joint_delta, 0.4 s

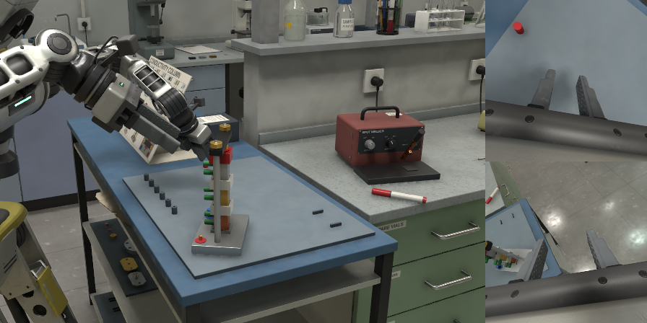R joints 122 72 -94 129 -104 70 52, 459 -242 343, 77 13 -62, 17 -99 0, 58. L joints 96 71 -112 121 -129 83 109, 429 378 86, 35 41 -84, 78 -63 1, 32. Torso joints 431. Base. Camera 627 -1059 607, -6 94 -34, 100 7 0

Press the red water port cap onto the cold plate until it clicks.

R500500500500500500501500 L480561517429523514531500 B500500500
